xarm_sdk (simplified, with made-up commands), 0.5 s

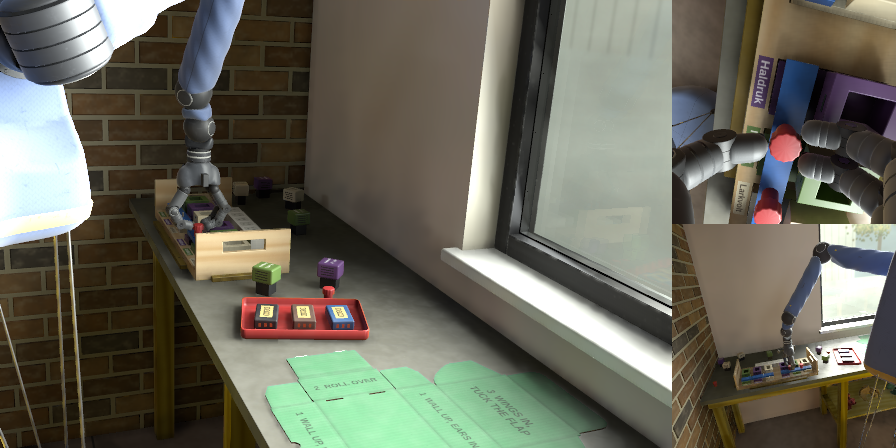R 663 206 933, -1 0 -100, 97 -26 -1, 26, tips 0 -25 158, 15 23 160, -15 23 160. Base. Camera -478 -1319 1518, 71 65 -28, 69 -72 6
arm.set_servo_cartesian([662.9, 205.7, 933.2, -179.6, 0.0, 74.9])
arm.set_gripper_position(144)
arm.move_thumb(0.0, -25.2, 158.2)
arm.move_index(15.2, 23.3, 159.8)
arm.move_middle(-15.2, 23.1, 159.8)
base.move(0.0, 0.0, 0.0)

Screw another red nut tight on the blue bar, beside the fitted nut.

arm.set_servo_cartesian([661.7, 205.9, 932.1, -179.5, 0.0, 72.5])
arm.set_gripper_position(84)
arm.move_thumb(0.0, -19.2, 158.2)
arm.move_index(15.2, 18.3, 159.8)
arm.move_middle(-15.2, 18.1, 159.8)
